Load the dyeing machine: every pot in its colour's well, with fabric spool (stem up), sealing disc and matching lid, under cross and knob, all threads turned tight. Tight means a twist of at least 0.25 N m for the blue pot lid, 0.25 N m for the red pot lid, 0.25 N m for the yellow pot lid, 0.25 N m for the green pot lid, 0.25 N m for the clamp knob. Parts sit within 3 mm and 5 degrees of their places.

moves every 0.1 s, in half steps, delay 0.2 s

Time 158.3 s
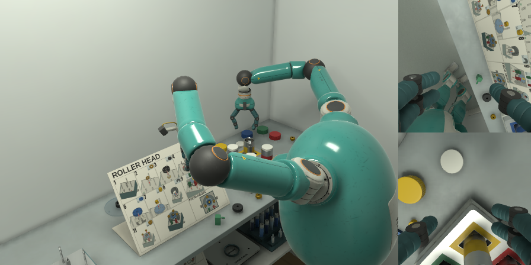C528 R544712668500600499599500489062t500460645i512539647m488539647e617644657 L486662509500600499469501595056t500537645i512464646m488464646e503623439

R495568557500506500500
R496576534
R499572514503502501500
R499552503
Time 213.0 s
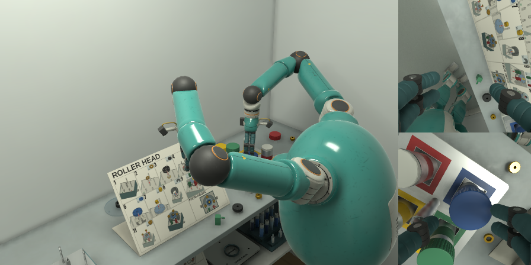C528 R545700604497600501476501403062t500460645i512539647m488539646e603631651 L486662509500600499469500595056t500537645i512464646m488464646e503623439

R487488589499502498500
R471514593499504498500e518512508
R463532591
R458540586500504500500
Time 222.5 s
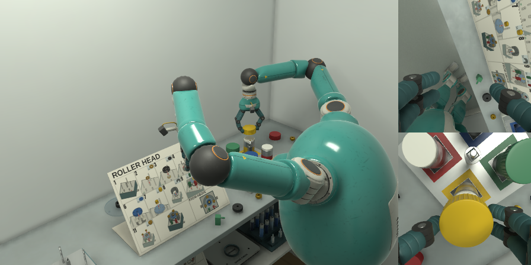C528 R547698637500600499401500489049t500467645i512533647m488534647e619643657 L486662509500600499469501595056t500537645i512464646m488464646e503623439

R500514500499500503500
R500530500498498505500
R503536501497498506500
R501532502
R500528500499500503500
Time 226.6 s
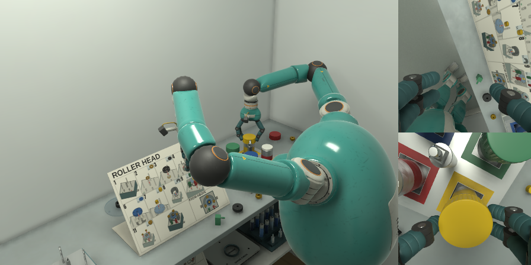C528 R547710637495600501414496551049t500467645i512533646m488533646e621646658 L486662509500600499469501595056t500537645i512464646m488464646e503623439

R499504498500616500500
R497504499501616502500
R497504499501614502500e495494498
R497504499500614500500
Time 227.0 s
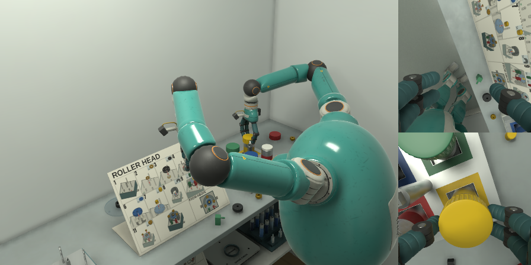C528 R547710636495600503482497598049t500467645i512533646m488533646e620645658 L486662509500600499469501595056t500537645i512464646m488464646e503623439

R497504499500616500500
R498504501500616500500
R496504502502616499500
R496504502502614499500e490492499
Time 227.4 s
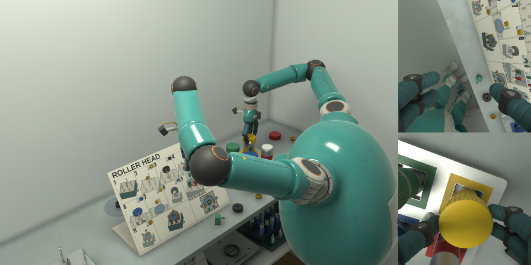C528 R546710636497600504562499578049t500467645i512533646m488534646e619645658 L486662509500600499469501595056t500537645i512464646m488464646e503623439

R496504502503614501500
R496504502500616500500
R497504504500616500500
R497504504500616500500
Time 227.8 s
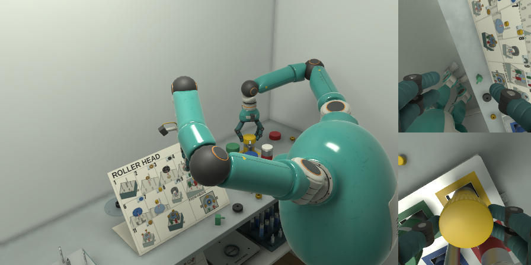C528 R546710636499600504600501505049t500467645i512533646m488534646e617644657 L486662509500600499469501595056t500537645i512464646m488464646e503623439

R499504503502616499500
R499504503502616499500e497494499
R499504503500616500500
R500504504500616500500
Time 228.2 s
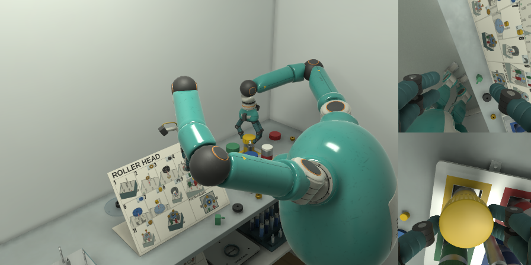C528 R546710637501600503569501428049t500467645i512533646m488534646e616643657 L486662509500600499469500595056t500537645i512464646m488464646e503623439

R500504504500616500500
R499504503500616500500
R501504502500616500500e508490498
R501504502500614500500
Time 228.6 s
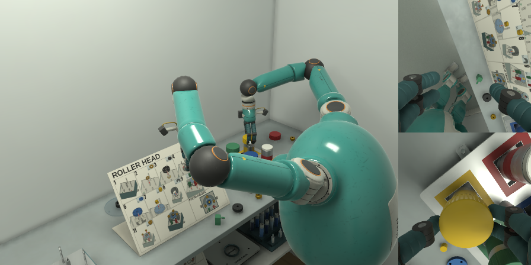C528 R546710637500600500491500400049t500467645i512533646m488534646e617643657 L486662509500600499469500595056t500537645i512464646m488464646e503623439

R501504502500606500500
R501504502500590500500
R501504502500556500500
hold
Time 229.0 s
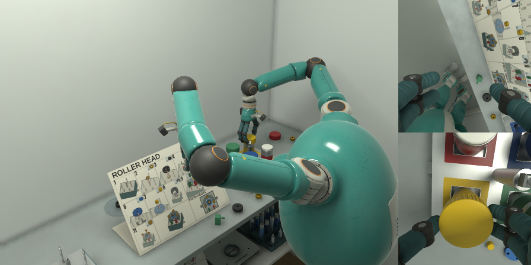C528 R547710637498600499424498435049t500467645i512533646m488534646e619642657 L486662509500600499469501595056t500537645i512464646m488464646e503623439

R499504503500504500500
hold
Rt500515497i500488498m500487498
Rt500505499i500496499m500496499
Rt500499500i500501500m500501500
Rt500498500i500502500m500502500
R499504503500494500500t500497500i500503500m500503500
R499502503500470500500t500496500i500504500m500504500
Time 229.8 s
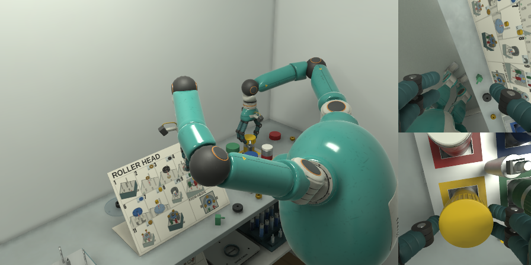C528 R547711637498600499419498442052t500465645i512535646m488535646e619642657 L486662509500600499469501595056t500537645i512464646m488464646e503623439

R498500501500440500500t500494500i500506500m500505500
R499498498500416500500i500504500m500503500
R497498499501400502500t500497500i500502500e495496498
R497500499501394502500
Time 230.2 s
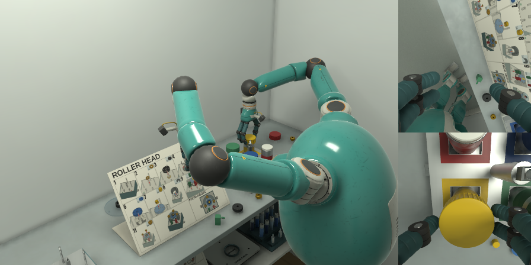C528 R547711637499600499440499420062t500461645i512539646m488539646e618643657 L486662509500600499469501595056t500537645i512464646m488464646e503623439

R499500498500394500500
R501502497500394500500
R500500500501394502500
R500500500501394502500
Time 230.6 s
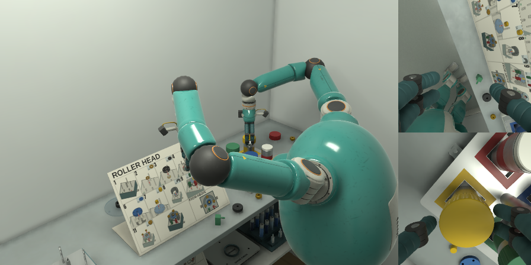C528 R546711637499600501515501401064t500459645i512540646m488540646e618643657 L486662509500600499469501595056t500537645i512464646m488464646e503623439

R499500498500394500500e498502501
R499500498500394500500
R499500498498394501500
R500498500498394501500e502498499
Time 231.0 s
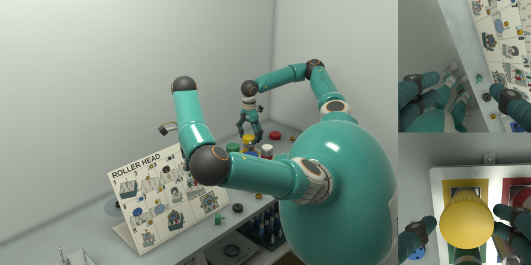C528 R546711637499600502581502441064t500459645i512540646m488540646e618644657 L486662509500600499469501595056t500537645i512464646m488464646e503623439

R502500499500394500500
R502500499500394500500
R500500500499394498500
R500502500499394498500
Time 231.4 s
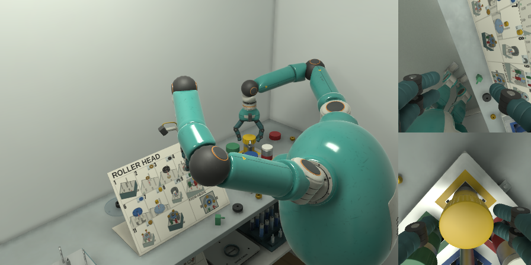C528 R546711637498600502598502517064t500459645i512540646m488540646e618644657 L486662509500600499469501595056t500537645i512464646m488464646e503623439

R500502500500396500500e500500500
R502500499500404500500
R502498499500416500500t500504500i500496500m500496500
R500500500500450500500t500507500i500493500m500494500
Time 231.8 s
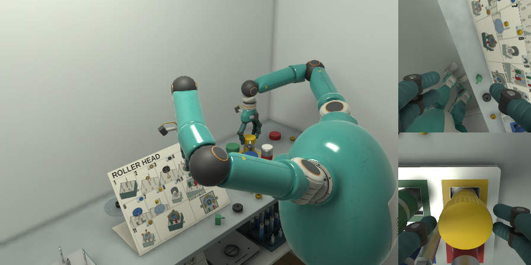C528 R546711637498600502558499582064t500459645i512540646m488540646e618645658 L486662509500600499469501595056t500537645i512464646m488464646e503623439

Rt500507499i500495500m500495500
Rt500502500
R500500500500504500500i500495500m500496500
R500500500500530500500m500495500
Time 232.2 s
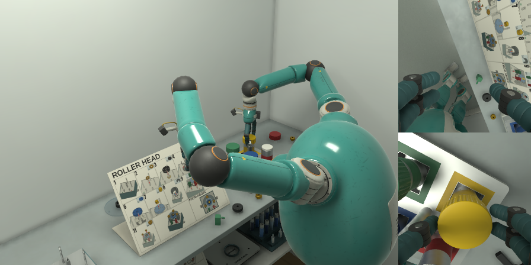C528 R546711637498600502530499595054t500464645i512535646m488535646e618645658 L486662509500600499469500595056t500537645i512464646m488464646e503623439

R500500500500562500500i500495500
R500500500500586500500t500510498i500495499m500494499e499494498
R499500498500598500500t500520495i500489497m500487497
R499500498500604500500t500528491i500482495m500480495
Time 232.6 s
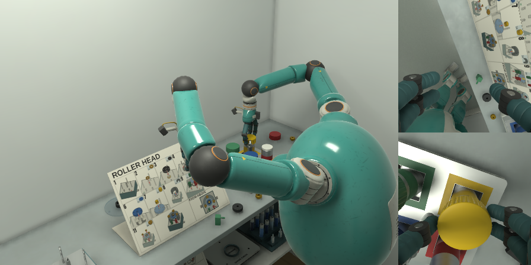C528 R546711637498600502558499581053t500463646i512532646m488534646e618645658 L486662509500600499469501595056t500537645i512464646m488464646e503623439

R498500501500606500500t500525492
R498500501501606502500t500525493i500481496m500478495
R499500498501606502500t500524494m500479495e499494498
R499500498501606502500t500523494i500482496
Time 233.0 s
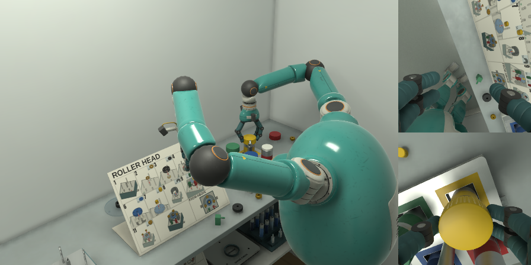C528 R546711637499600502599501517049t500467645i512532646m488534646e618645658 L486662509500600499469501595056t500537645i512464646m488464646e503623439

R500500500500606500500t500522494m500480496
R500500500500608500500i500483496
R498500501501606502500t500521494m500481496e501490497
R498500501501606502500i500484497
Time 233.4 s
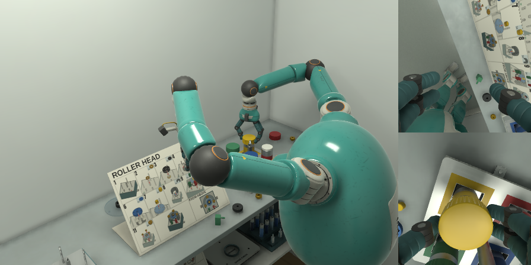C528 R547711637499600501581502441049t500467645i512532646m488534646e618644657 L486662509500600499469501595056t500537645i512464646m488464646e503623439

R498500501501606502500t500520495
R499502503502608499500m500482496
R499502503502606499500
R501502502501606502500
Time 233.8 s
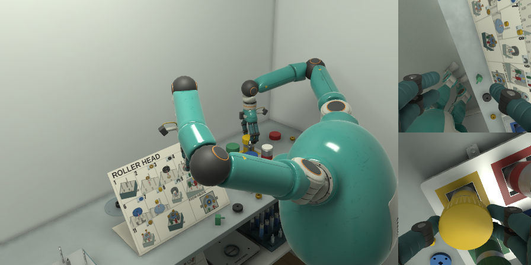C528 R547711637498600501514501401049t500467645i512532646m488534646e618643657 L486662509500600499469501595056t500537645i512464646m488464646e503623439

R501502502501604502500
R501502502502598499500e499492498
R498500501502584499500
R498500501500550500500
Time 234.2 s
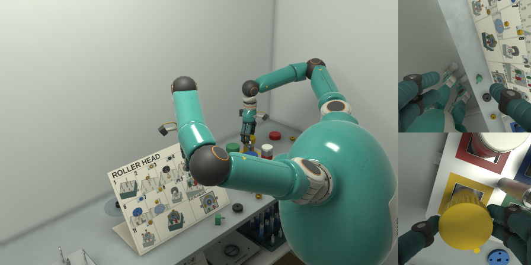C528 R547711637498600501441499420049t500467645i512532646m488533646e619642657 L486662509500600499469501595056t500537645i512464646m488464646e503623439

R499500503500518500500
hold
hold
Rt500515497i500489498m500487498
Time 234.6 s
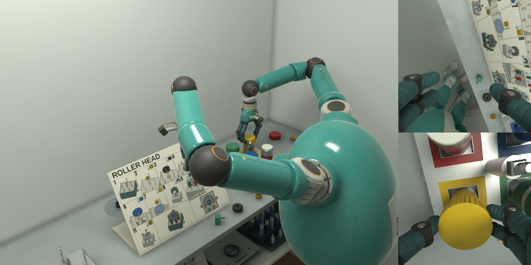C528 R547711637498600501419499442049t500466645i512532646m488533646e619642657 L486662509500600499469501595056t500537645i512464646m488464646e503623439

Rt500505499i500496499m500496499
Rt500499500i500501500m500501500
R501502502500494500500t500498500i500502500m500502500
R500502500500466500500t500497500i500503500m500503500
R500500500500434500500t500496500i500504500m500504500
R498500501500408500500t500495500i500506500m500505500
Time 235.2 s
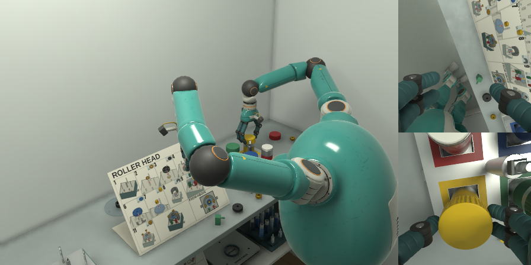C528 R547711637498600501422499438054t500464645i512534646m488535646e619642657 L486662509500600499469501595056t500537645i512464646m488464646e503623439

R498500501500392500500e496502500
R500500500500384500500t500498500i500503500m500502500
R499500498500384500500
R500500500500384500500e497500499
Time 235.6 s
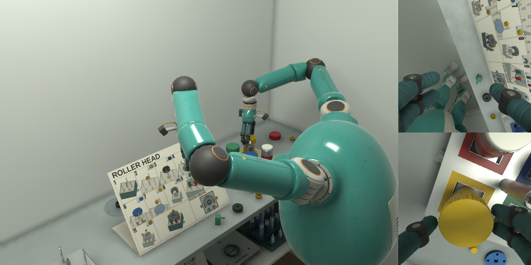C528 R546711637498600501482501402063t500459645i512540646m488540646e618643657 L486662509500600499469501595056t500537645i512464646m488464646e503623439

R500500500500384500500
R499500498500384500500
R499502498499382498500
R499500498500384500500
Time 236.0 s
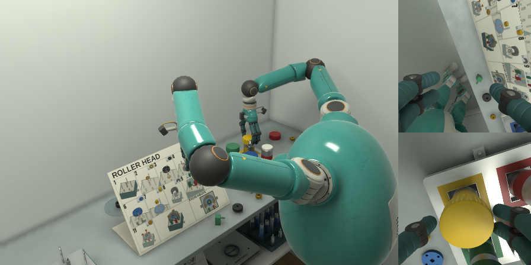C528 R546711637498600502563503423064t500459645i512540646m488540646e618644657 L486662509500600499469500595056t500537645i512464646m488464646e503623439

R499500498500384500500e500498500
R500500500500384500500
R500500500500382500500
R500500500500384500500
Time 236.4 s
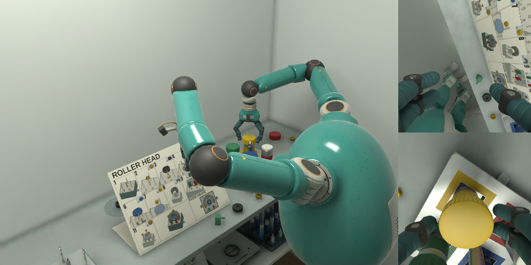C528 R546711637498600502600502499064t500459645i512540646m488540646e618644657 L486662509500600499469501595056t500537645i512464646m488464646e503623439

R502500499499384498500
R500500500499384498500e500498500
R500500500500386500500
R500500500498394501500
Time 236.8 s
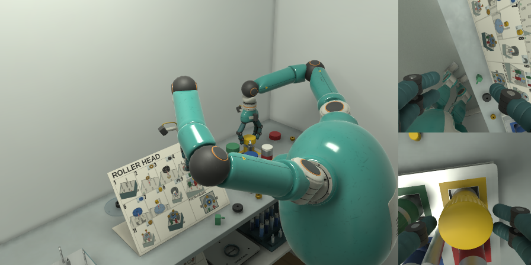C528 R546711637498600502565500576064t500459645i512540646m488540646e618645658 L486662509500600499469501595056t500537645i512464646m488464646e503623439

R502500499500408500500t500504500i500496500m500496500
R502500499500444500500t500507500i500494500m500494500
Rt500507499
Rt500502500i500497500m500497500
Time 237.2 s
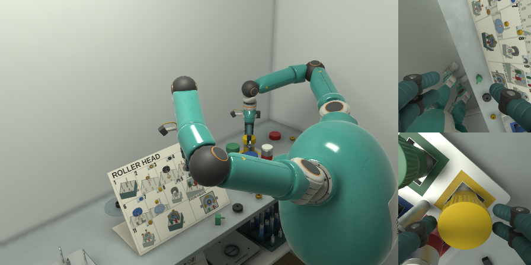C528 R546711637497600502498498600061t500461645i512539646m488538646e619646658 L486662509500600499469501595056t500537645i512464646m488464646e503623439

R501500502500506500500i500495500m500495500
R499500503500534500500m500500501
R498500501500566500500i500495500
R499500498500592500500t500510498i500495499m500494499e496492497
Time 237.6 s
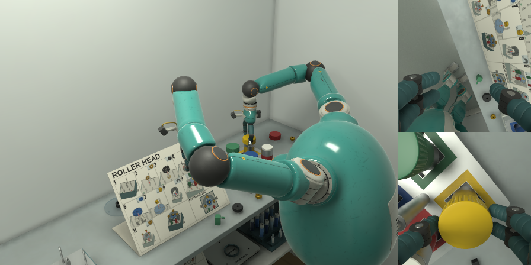C528 R547711637497600502499498600054t500463645i512534646m488534646e619646658 L486662509500600499469501595056t500537645i512464646m488464646e503623439

R500502500500608500500t500520495i500488497m500485496
R500500500500616500500t500527492i500481495m500478494
R500500500500618500500t500525493m500480495
R499500498500616500500t500525493i500480495m500479495
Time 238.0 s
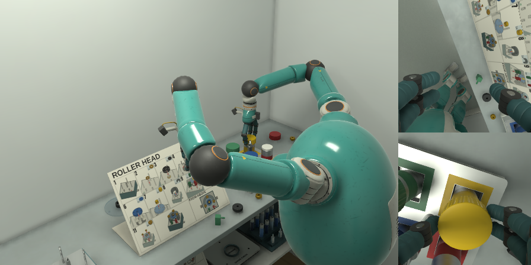C528 R546711637498600502565500576050t500466645i512532646m488533646e618645658 L486662509500600499469501595056t500537645i512464646m488464646e503623439

R499500498500616500500t500523494i500481496m500480496e499490498
R499500498500618500500i500482496m500481496
R500500500500616500500t500522494
R500500500500616500500t500521494i500483496m500482496
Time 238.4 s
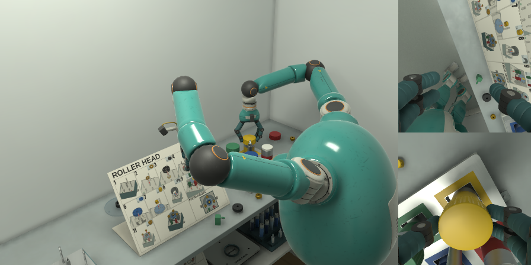C528 R546711637498600502600502499049t500467645i512532646m488533646e618644657 L486662509500600499469501595056t500537645i512464646m488464646e503623439

R500500500501616502500t500521495
R498500501503616501500t500520495
R498500501500616500500e499492498
R498500501500618500500
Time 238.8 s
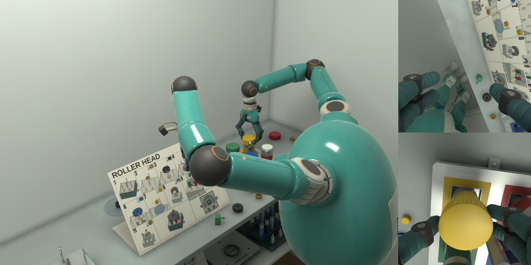C528 R547711637498600502564502423049t500467645i512532646m488533646e618644657 L486662509500600499469501595056t500537645i512464646m488464646e503623439

R498500501500614500500m500483496
R498500501500594500500
R499500503501572502500
R499500503503554501500
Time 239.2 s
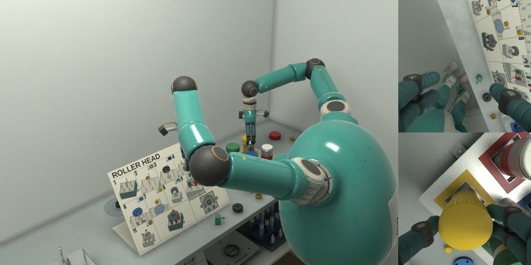C528 R547711637498600501485501401049t500466645i512532646m488533646e618643657 L486662509500600499469501595056t500537645i512464646m488464646e503623439

R498500501500540500500
R498500501500526500500
R500500500500518500500
hold
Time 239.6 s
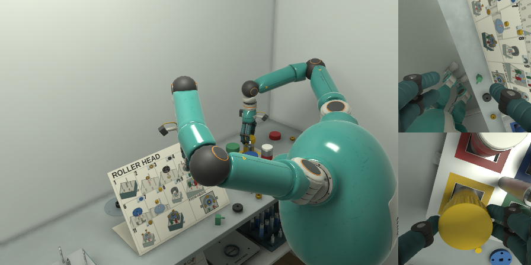C528 R547711637498600501450500413049t500466645i512531646m488533646e619643657 L486662509500600499469501595056t500537645i512464646m488464646e503623439

R498500501
hold
hold
R498500501502510499500
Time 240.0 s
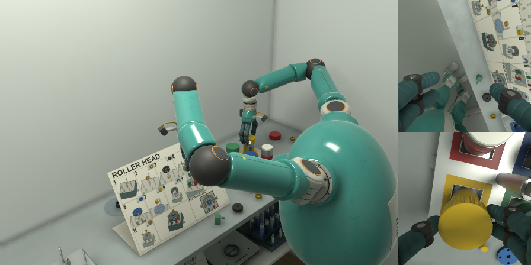C528 R547711637498600501445500416049t500466645i512531646m488533646e619643657 L486662509500600499469501595056t500537645i512464646m488464646e503623439

R498500501502518499500
R498500501500518500500e502494499
R500500500500516500500
R498500501501514502500
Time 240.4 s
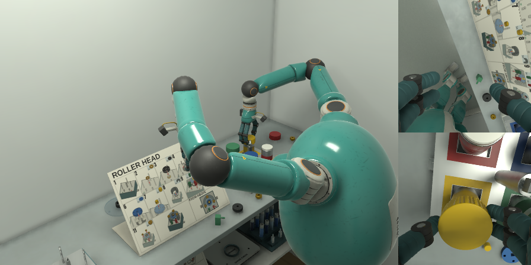C528 R547711637498600501438500421049t500466645i512531646m488533646e618643657 L486662509500600499469501595056t500537645i512464646m488464646e503623439

R498500501501512502500
R498500501500508500500
R498500501500506500500
hold
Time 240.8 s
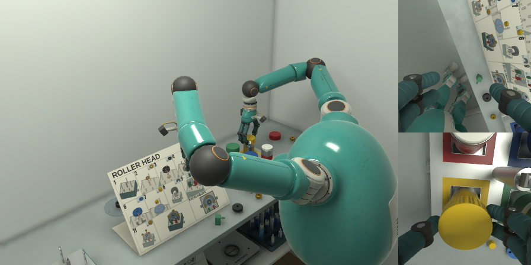C528 R547711637498600501433499426049t500466645i512531646m488533646e618642657 L486662509500600499469501595056t500537645i512464646m488464646e503623439

hold
R498500501500512500500
R498500501500520500500
R498500501500522500500
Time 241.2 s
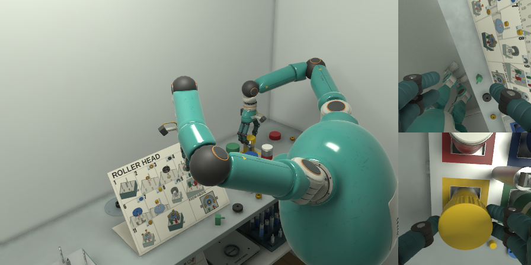C528 R547711637498600501431499428049t500466645i512531646m488533646e618642657 L486662509500600499469501595056t500537645i512464646m488464646e503623439

R498500501500520500500
R498500501500516500500
R499500503500514500500
R499500503500512500500
